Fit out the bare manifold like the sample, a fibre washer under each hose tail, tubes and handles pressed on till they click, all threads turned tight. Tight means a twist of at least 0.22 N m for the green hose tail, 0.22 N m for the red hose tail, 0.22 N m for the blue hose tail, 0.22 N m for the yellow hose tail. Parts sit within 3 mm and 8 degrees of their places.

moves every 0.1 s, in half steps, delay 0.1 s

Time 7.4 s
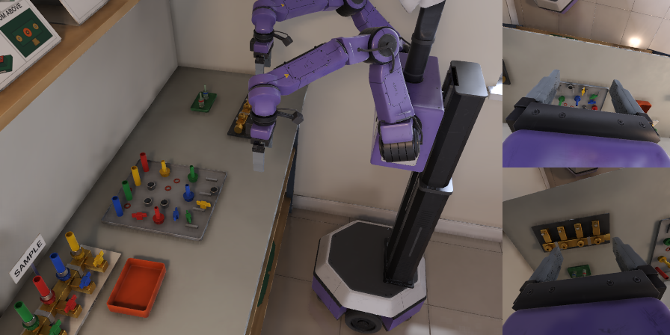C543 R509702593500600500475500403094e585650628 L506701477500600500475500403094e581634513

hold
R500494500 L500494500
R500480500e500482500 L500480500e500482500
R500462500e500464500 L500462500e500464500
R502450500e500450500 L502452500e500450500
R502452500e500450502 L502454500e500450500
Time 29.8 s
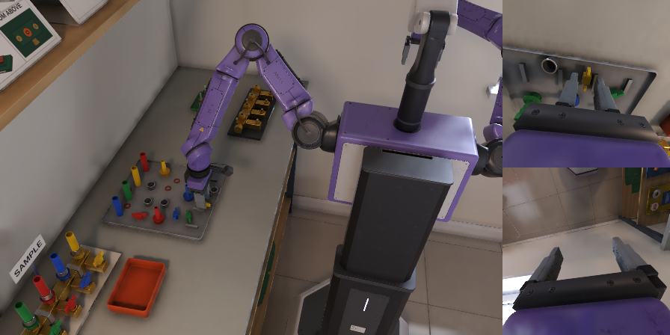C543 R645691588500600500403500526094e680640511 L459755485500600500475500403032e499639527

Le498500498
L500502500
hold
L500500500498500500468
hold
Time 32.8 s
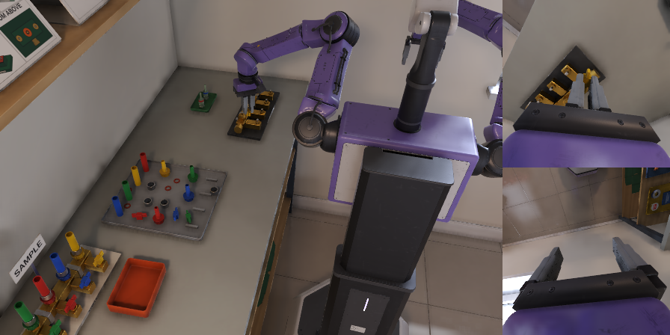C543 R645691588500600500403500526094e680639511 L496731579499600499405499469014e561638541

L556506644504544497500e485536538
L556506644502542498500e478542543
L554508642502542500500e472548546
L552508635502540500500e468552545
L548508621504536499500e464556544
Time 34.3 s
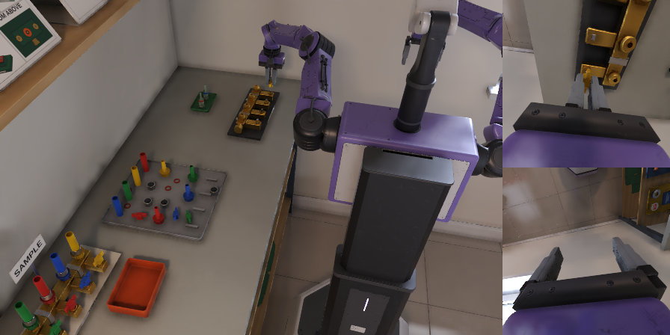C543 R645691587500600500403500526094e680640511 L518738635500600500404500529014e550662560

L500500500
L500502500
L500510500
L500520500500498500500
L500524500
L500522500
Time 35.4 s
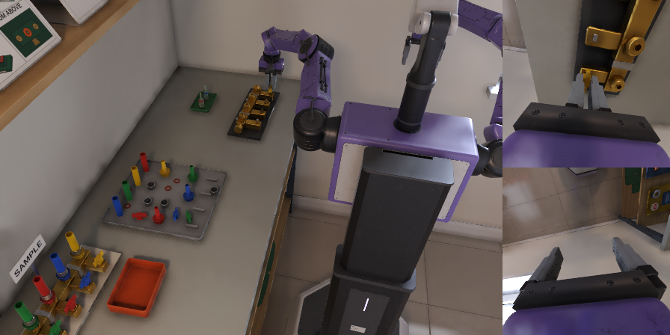C543 R645691587500600500403500526094e680640511 L518745636500600500404500528014e549665561

L500520500
L500524500
L500528500
hold
L500528500
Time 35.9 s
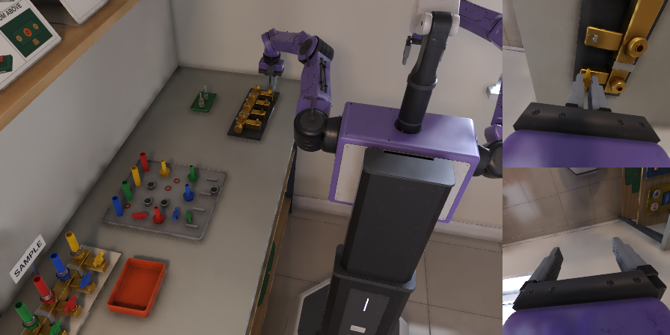C543 R645691587500600500403500526094e680640511 L518746635499600501404499528014e549666562

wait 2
L500514500
L500502500
L500498500
L502494500
hold
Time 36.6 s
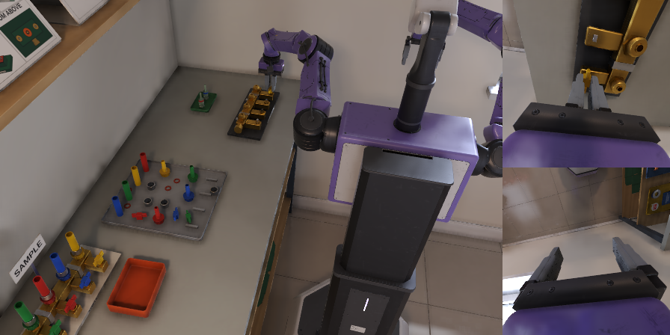C543 R645691588500600500403500526094e680640511 L518746636500600500404500528014e549665561

hold
L502494500500500500516
hold
hold
hold
L498498498
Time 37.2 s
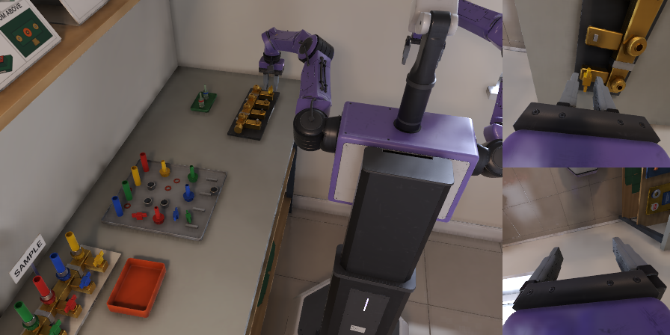C543 R645691587500600500403500526094e680640511 L519745636500600501404500528030e549665561

L497482496e506494499
L493464487
L482460461500498500500
L466468429500496500500
L451478402498494500500e525436463
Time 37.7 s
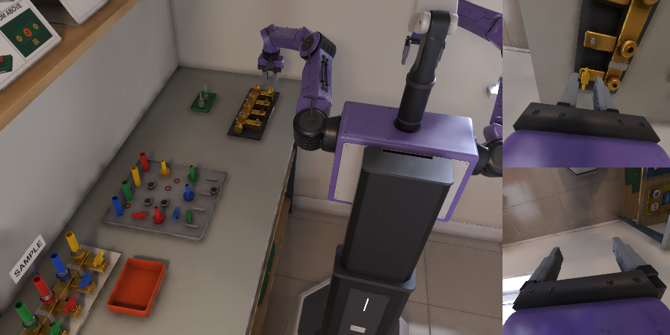C543 R645691588500600500403500526094e680639511 L517740633500600501404500527030e551661560

L441484383498494500500e525438461
L435488372498494500500e519440460
L434490368500494500500e511444459
L436494366498494500500e501450463
L434496366498494500503e494458467
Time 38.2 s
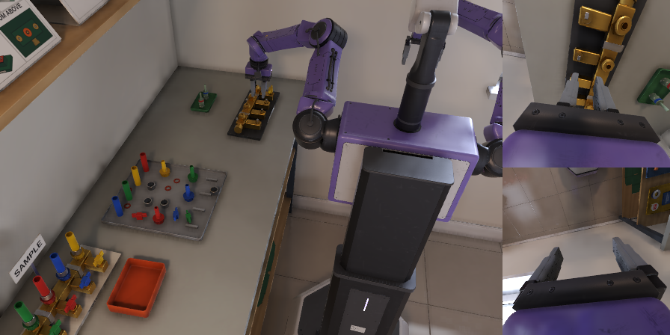C543 R645691588500600500403500526094e680639511 L504736607500600501403500523030e556646550

L434496368498494500500e488462470
L434498368498494500500e481466473
L434498366498494500500e475470476
L434500366498494500500e468472480
L434500366498492500500e460476481
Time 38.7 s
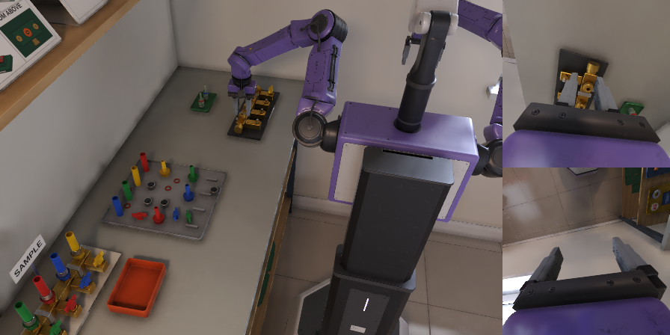C543 R645691588500600500403500526094e680640511 L488735576500600501402500518033e552637543

L434502368498492500500e452478483
L434502368498494500500e444482484
L432502368498494500500e438484485
L432502367498494502500e431488483
L432504367498494502500e425492480
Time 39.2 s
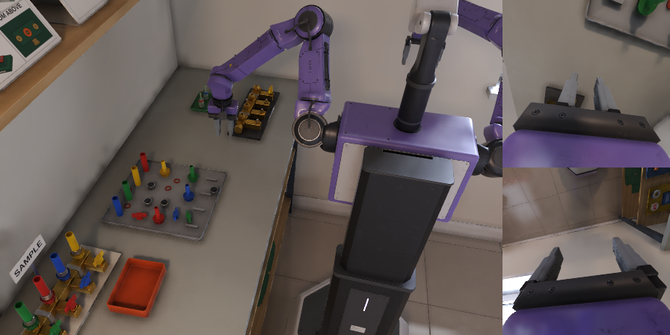C543 R645691588500600500403500526094e680639511 L473736545500600501401500512033e540631538

L434504366498492500500e418496477
L432504367498492500500e414500474
L432504367498494500500e410504468
L432506367498494502500e410508464
L432506367498494502500e408518467
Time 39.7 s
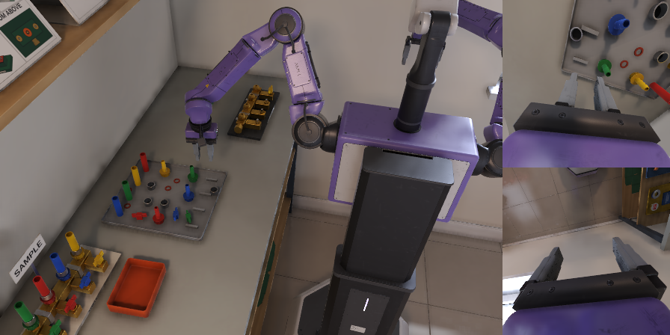C543 R645691588500600500403500526094e680640511 L458737514501600501400501507033e521630531

L434506368498494502500e408534477
L437506376498494500500e412548488
L442508389496494501500e419554493
L452508409e432552495
L462508428498496502500e444546496
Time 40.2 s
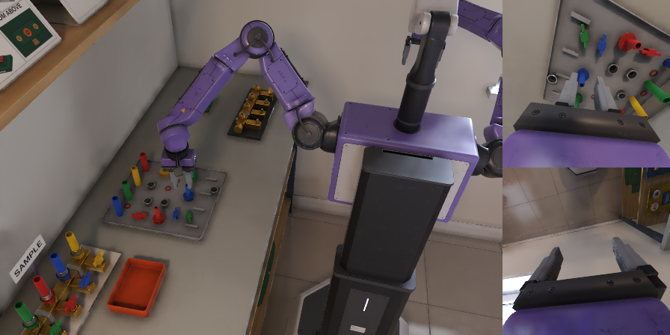C543 R645691587500600500403500526094e680640511 L443738485501600501400501502033e500637526

L474512450e459540500
L484518470e472532501
L493516487
hold
hold
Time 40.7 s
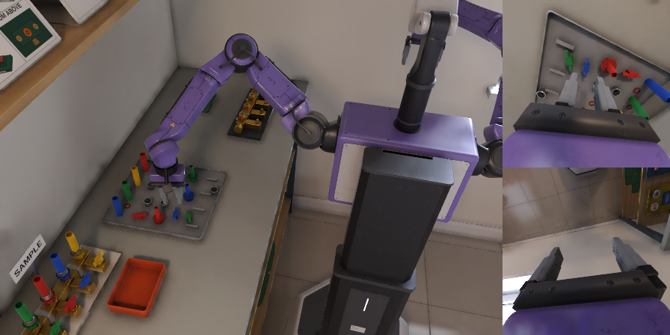C543 R645691587500600500403500526094e680640511 L438742474500600501400500500033e490646525

hold
L500526498498500500500
L502554498
L502570498
L500566500e474534501
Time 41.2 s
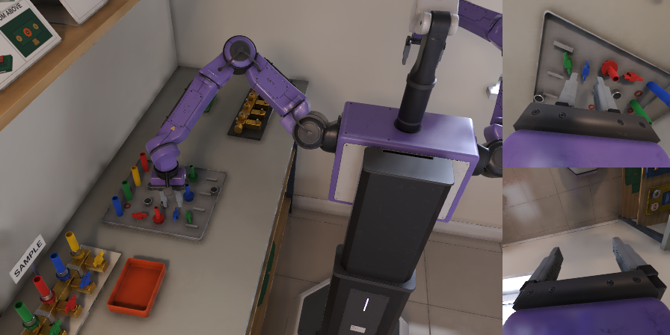C543 R645691588500600500403500526094e680640511 L438746474500600500400500500033e489648524

L500550500e479534508
L500534500e486530511
L500520500
L500512500
hold
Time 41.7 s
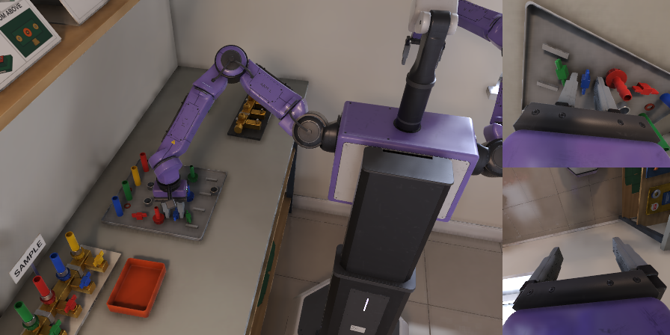C543 R645691588500600500403500526094e680639511 L438758474500600500400500500033e484655525

hold
L502500500
L502500500500500500467
hold
hold
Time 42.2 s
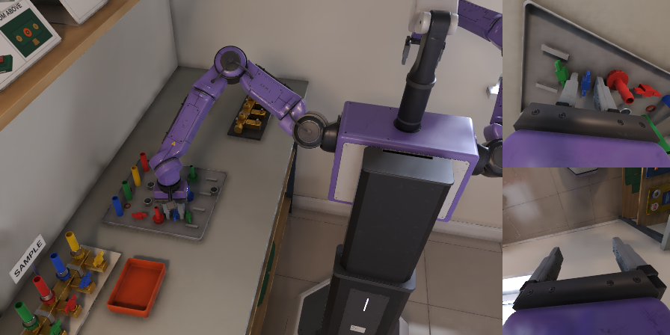C543 R645691588500600500403500526094e680639511 L438758474500600500400500500018e484655525

hold
hold
hold
L500476500
L500452502
L503424507
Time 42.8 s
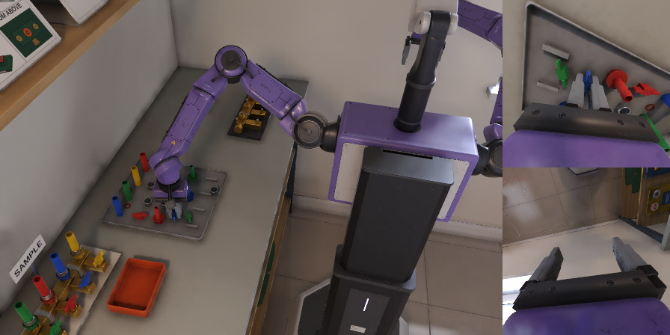C543 R645691588500600500403500526094e680639511 L438756474500600500400500500014e484654525

L514414520
L531420557500504500500
L551436596500506500500e595454559
L564456622500508498500e611462568
L570470633500508498500e618470563
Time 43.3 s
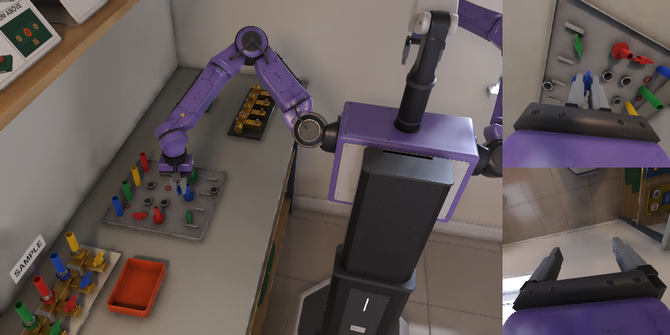C543 R645691587500600500403500526094e680639511 L444739486499600499400499503014e498644533

L571480635502508498500e620476550
L570484633502508498500e622484542
L572488633502508498500e620490532
L573490635502508498500e616494522
L573492637502508500500e611498513
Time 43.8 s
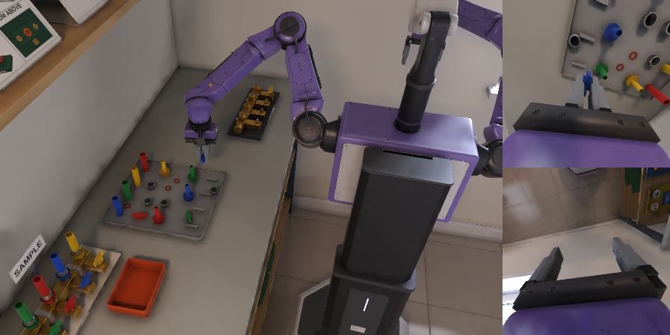C543 R645691587500600500403500526094e679640511 L460734517499600499400499509014e526639545

L571494637502508500500e603504507
L571498635502506500500e594508500
L571498635502506498500e583510496
L571500637502508498500e573512496
L571500637502508498500e560514497
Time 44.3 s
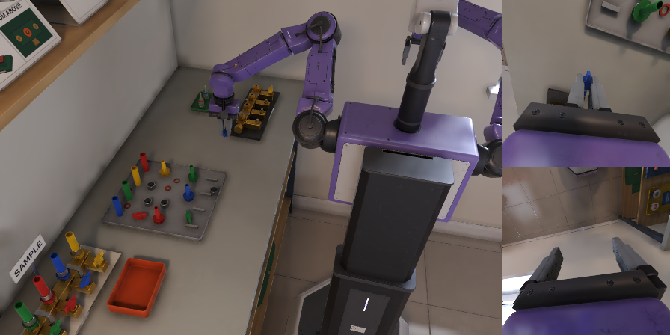C543 R645691588500600500403500526094e680640511 L477733549499600499401499514014e551641547

L571502637502508498500e551516498
L571502637502508500500e541520500
L573504637502508500500e532522506
L571504637504508499500e522524510
L571506639504508497500e511526516
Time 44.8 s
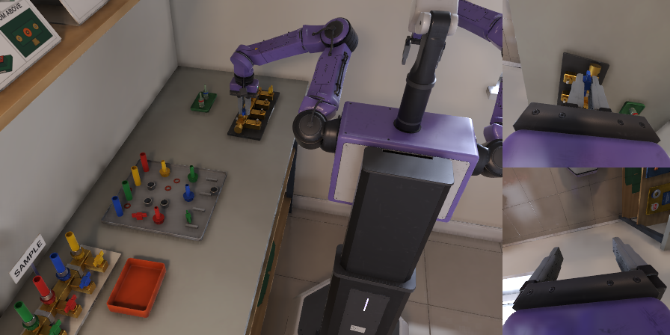C543 R645691588500600500403500526094e680640511 L493734580499600499402499521014e563645547

L571508637502508498500e504532520
L567510628502506498500e496532523
L561510617502506500500e492532524
L549510596e488530523
L541510576502504500500e487526519
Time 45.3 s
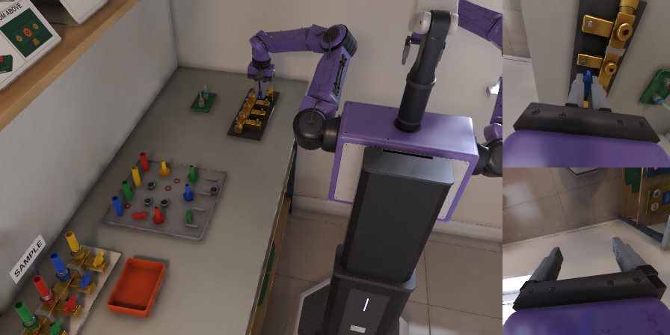C543 R645691588500600500403500526094e680639511 L509736609499600499404499526014e564653552

L526516550e490522514
L516520530e494518511
L507522513502502500500
L501516506
L500508502
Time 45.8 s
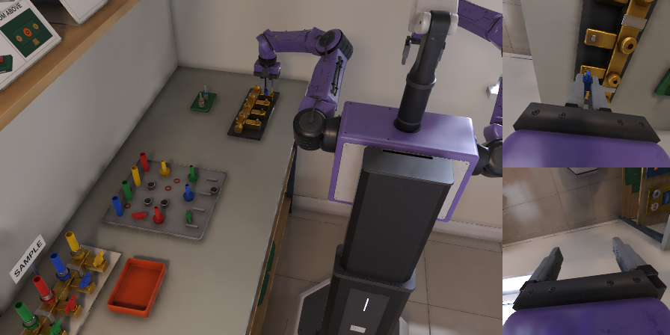C543 R645691588500600500403500526094e680639511 L513740618499600500404499528014e562658555

hold
hold
L500512500500500498500
L500522498500498498500
L500526498
L500522500
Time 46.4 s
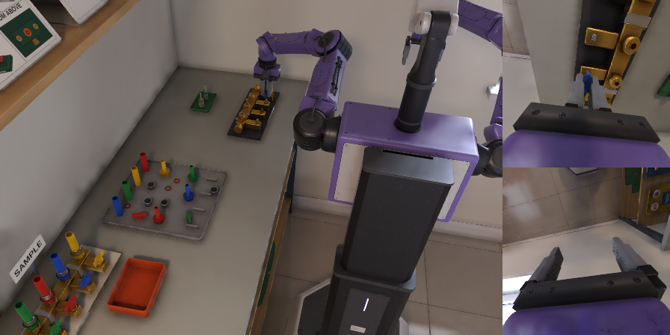C543 R645691587500600500403500526094e680640511 L513742619500600500404500528014e562659556

L500518500
L500516500
L500516500
L500518500
L500520500
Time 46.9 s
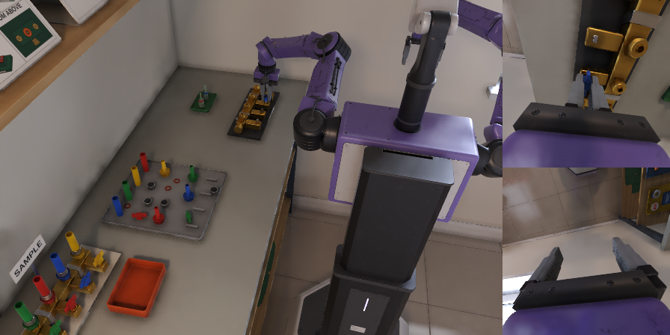C543 R645691588500600500403500526094e680640511 L513747619500600500404500527014e561661557

L502520500
L502526500
L502530500e503518506
hold
hold
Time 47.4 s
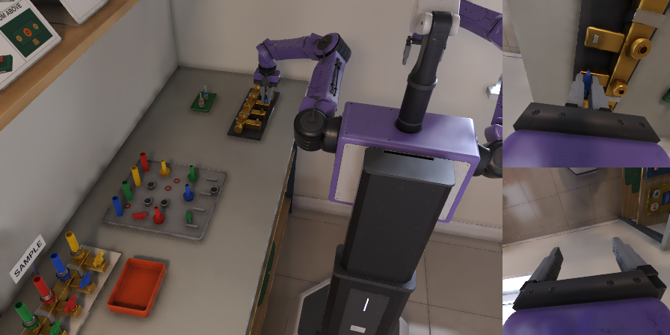C543 R645691587500600500403500526094e680639511 L513748619500600501404499527014e561662558

hold
L500514500
L500502500
L502496500
L502494500
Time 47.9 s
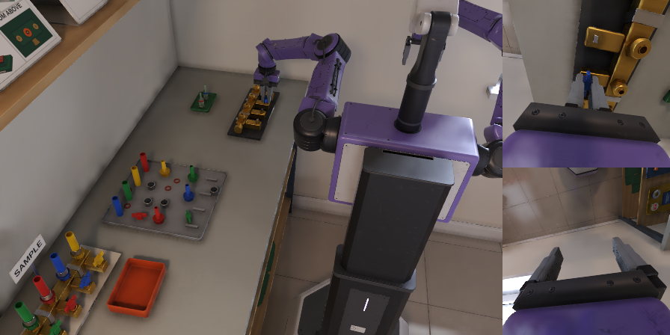C543 R645691587500600500403500526094e680640511 L513748619500600500404500527014e561662557

hold
hold
hold
L502494500500500500516
hold
hold
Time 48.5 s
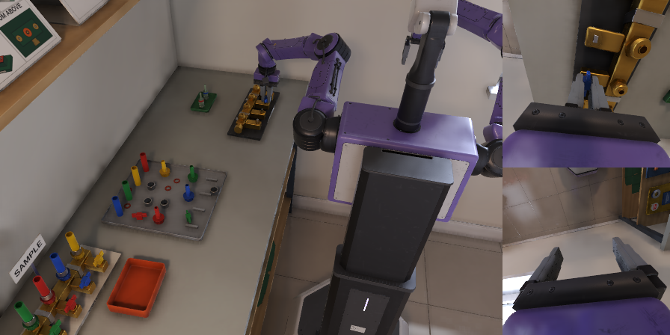C543 R645691588500600500403500526094e679640511 L513748619500600500404500527023e562662557

L500500498
L498498498
L497480496
L494460491500498500500
L480450469500488500500e505470485
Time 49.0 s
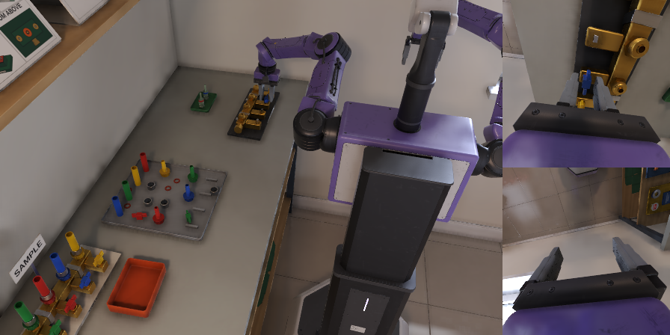C543 R645691588500600500403500526094e680640511 L513746618500600500404500527030e562661557

L460454442500478500500e506466480
L439464414500468500500e504462479
L425472396500462500500e498462480
L417480386500458500500e491466483
L416484382500456498500e483472487
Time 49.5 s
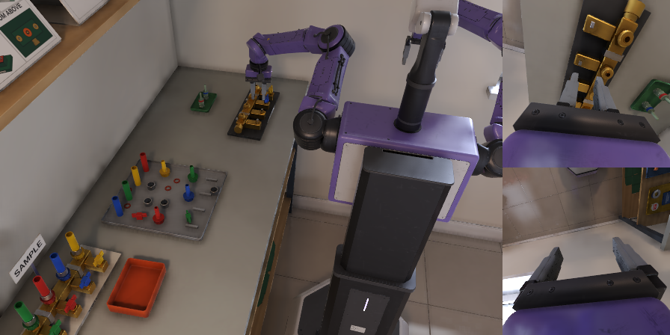C543 R645691588500600500403500526094e680639511 L503737604500600500400500509030e562652552

L416490380498456498500e474476493
L414492380498456500500e467480496
L414496380498456500500e459482500
L413498378498456500500e450486504
L413498378498456500500e442490505
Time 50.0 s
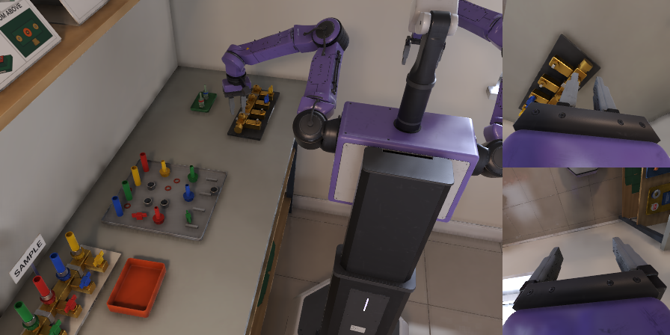C543 R645691588500600500403500526094e680640511 L483734576500600501403501474030e556646550

L414500380500456502500e434494507
L414502380500454502500e426498506
L414502380498454500500e415500504
L414502380498456500500e408504499
L412504380498456500500e403506492
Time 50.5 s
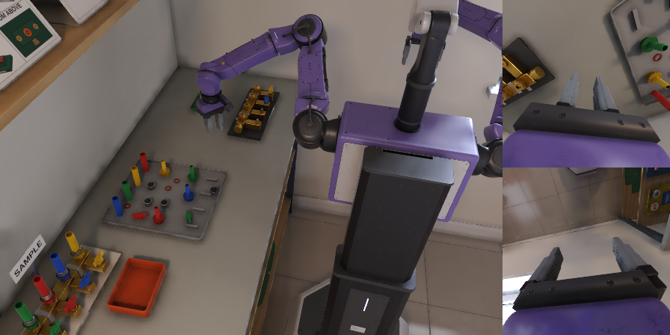C543 R645691588500600500403500526094e680639511 L463734548500600501419501441030e540644551

L412504380498456502500e397510485
L413504378498456502500e394514480
L413504378498456502500e393518472
L414506380500456500500e391522464
L412508380500454500500e391528454
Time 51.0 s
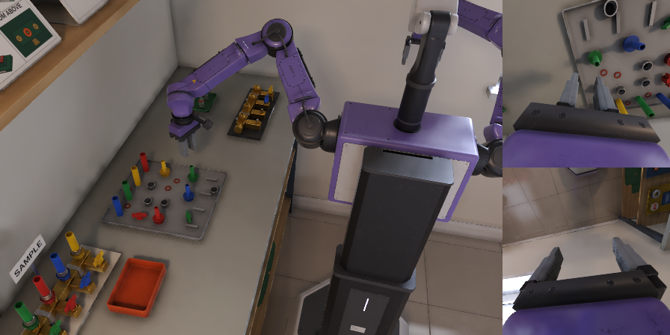C543 R645691588500600500403500526094e680639511 L443735520500600501445501416030e515646547

L412508380498456502500e394532447
L412510379498456502500e398538438
L414510382498456502500e403544431
L420512389498458502500e413548429
L428512402498464502500e426550433
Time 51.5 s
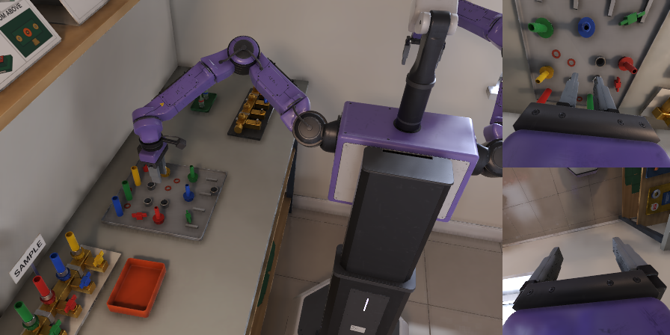C543 R645691588500600500403500526094e680640511 L423737492501600501479501402030e490654533

L440512420498470502500
L453512438498478502500
L468516459498484502500
L481520475
L490516490500496500500
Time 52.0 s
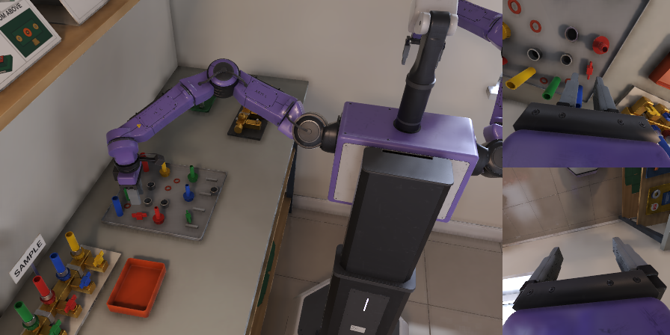C543 R645691587500600500403500526094e680640511 L411740474500600500501500400030e477664520

hold
hold
hold
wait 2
L502526498
L504554497498498500500
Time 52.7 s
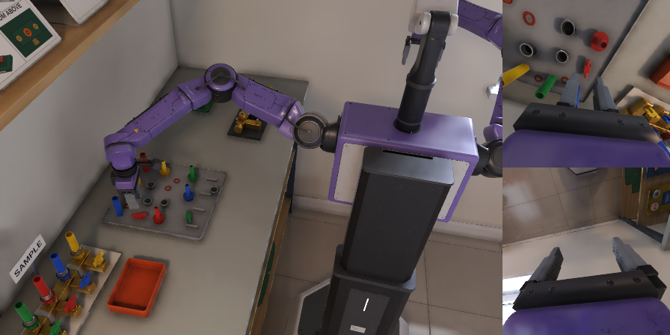C543 R645691588500600500403500526094e680640511 L409742473500600500503500400030e476666519

L504570497
L500566500
L500550500
L500534500
L500520500500500502500
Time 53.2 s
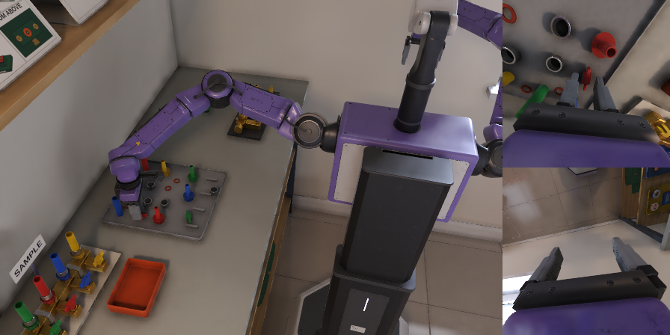C543 R645691588500600500403500526094e680640511 L410755473500600500504500400030e474671518

L500512500
L500506500
hold
hold
L502500500500500500470
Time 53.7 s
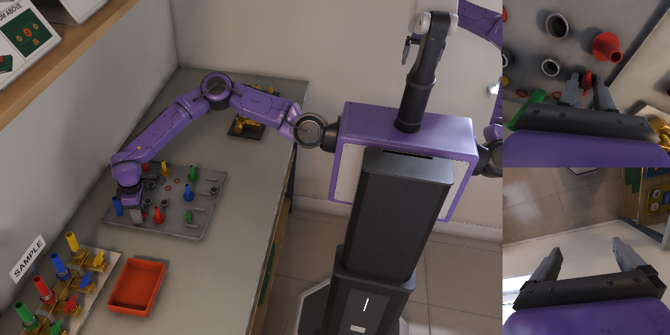C543 R645691588500600500403500526094e680640511 L409758473500600500504500400030e474672517

hold
hold
hold
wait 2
L500476500
L500450500
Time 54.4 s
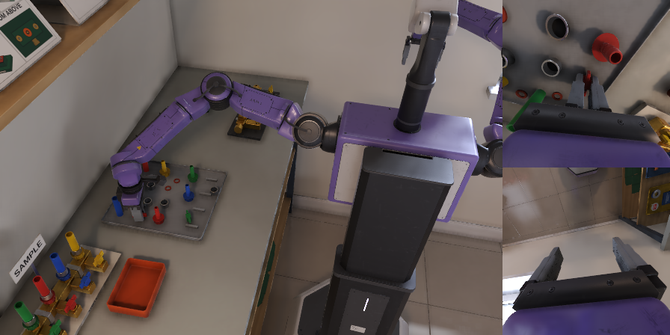C543 R645691588500600500403500526094e680640511 L410758473500600500504500400014e474672517

L502422510500498500500
L507414525500494500500
L512422561500488500500
L518442594500482498500e547452552
L525460619500476498500e552458561
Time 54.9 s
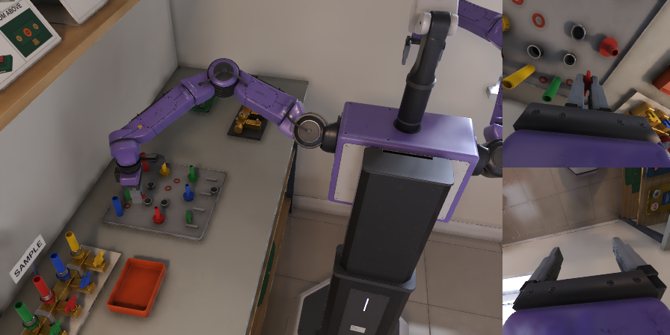C543 R645691587500600500403500526094e680640511 L411742480499600500509500400014e478663522

L530472627500474498500e557466562
L536480625502474500500e560468558
L540484625502474500500e564474555
L546486624502472500500e565476553
L550488623502472500500e567482550
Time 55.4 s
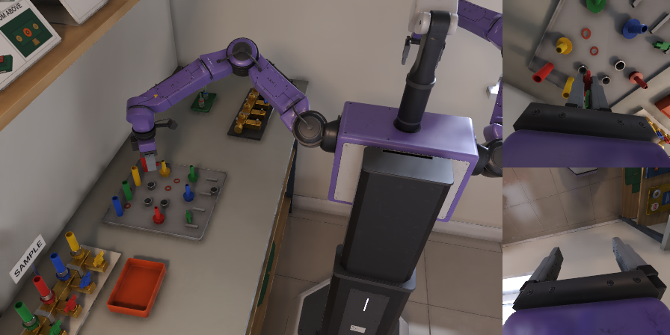C543 R645691588500600500403500526094e680640511 L419735509499600499530500404014e492655536

L554492620502472498500
L557494617502472498500
L563494616502472500500
L567494613500470500500e577494538
L572496610500470500500e578500536
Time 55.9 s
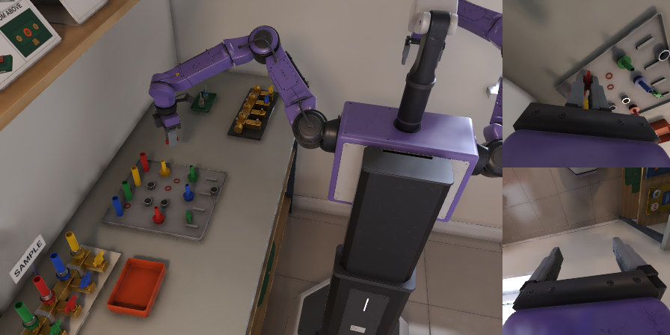C543 R645691588500600500403500526094e680639511 L432734537499600500551500414014e509651547

L575498606500472498500e577500530
L581500603502472500500e578498524
L584498600502472500500e579498519
L589500595502470500500e580500515
L593500592502472498500e577502510
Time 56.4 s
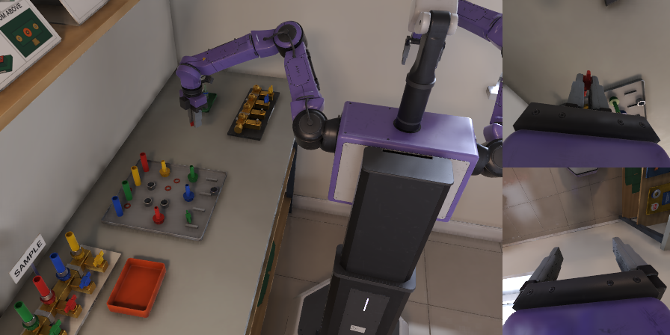C543 R645691588500600500403500526094e680639511 L450733562499600500570501428014e528651554

L596502587500472498500
L600502585500472500500
L603504580500472500500
L606504575502472500500e577506495
L607504571502472500500e574510492
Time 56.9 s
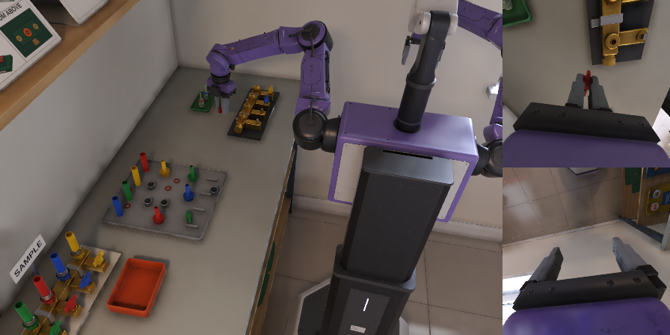C543 R645691588500600500403500526094e680640511 L474734582499600499584500446014e547651555

L609506569502472500500e571510488
L610508564500474498500e564510486
L607508557500476498500e560510484
L592508545500480498500e550510486
L574510535502484500500
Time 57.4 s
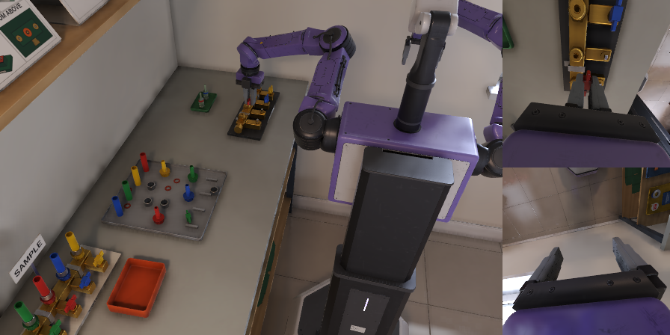C543 R645691588500600500403500526094e680640511 L499736597499600499594501465014e564654552

L549516523502490500500
L529522515500494500500
L511520506500496498500
L505516503
L500508500
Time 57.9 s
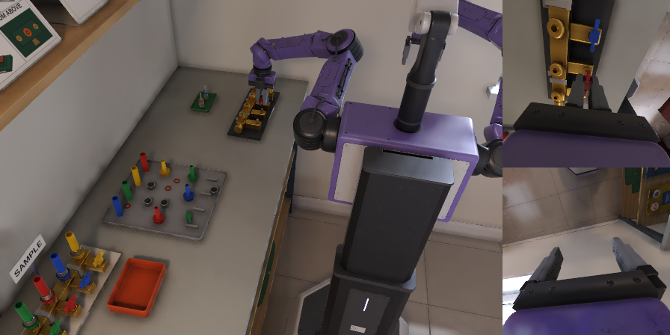C543 R645691588500600500403500526094e680640511 L508740602500600500596500472014e569656551

hold
hold
L500512498500500502500
L500522500
L500526500
L500520500
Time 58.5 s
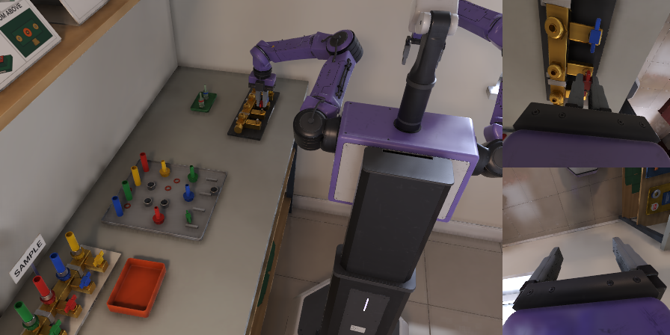C543 R645691587500600500403500526094e680640511 L508743601499600500596501472014e569657552

L500516500
L500516498
L500518498
L500520500e501514506
L500522500e502518508
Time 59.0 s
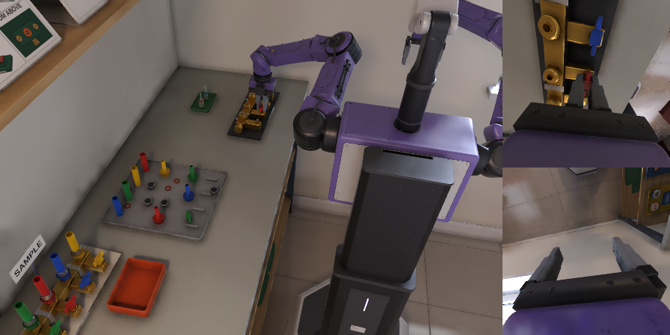C543 R645691587500600500403500526094e680639511 L508747601499600500596501472014e569659553

L500520500
L500522500
L500528500
hold
hold
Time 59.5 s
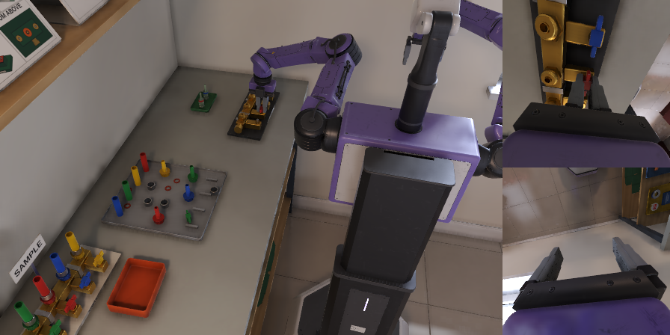C543 R645691587500600500403500526094e680639511 L508748602499600500596501472014e569661554

hold
L500514500
L500502498
L500496500
L500494500
hold
